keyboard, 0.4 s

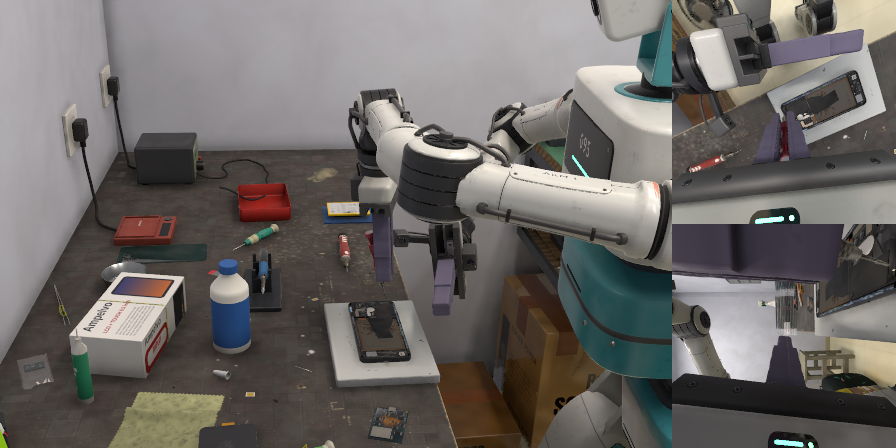R 158 560 978, -19 6 -98, 16 99 3, 0. L 83 567 1099, 7 100 -2, -21 0 -98, 11. Base. Camera 646, 0 41 91, 100 -1 0

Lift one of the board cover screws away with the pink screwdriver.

L> f3 x11
